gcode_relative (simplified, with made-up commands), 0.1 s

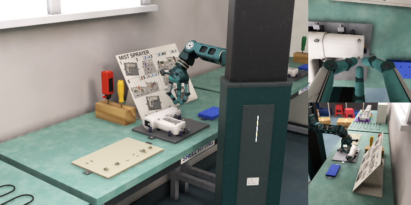R 255 220 100, 0 0 -100, 31 -95 0, 12, tips 0 -14 152, 12 7 152, -13 7 152. Base. Camera -1553 505 674, 95 -9 -30, -10 -100 0

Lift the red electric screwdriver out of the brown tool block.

G91 G1 X0.0 Y0.0 Z0.0 A0.0 B0.0 C0.0 S12.5
M100 (base) 1.8 0.0 0.7
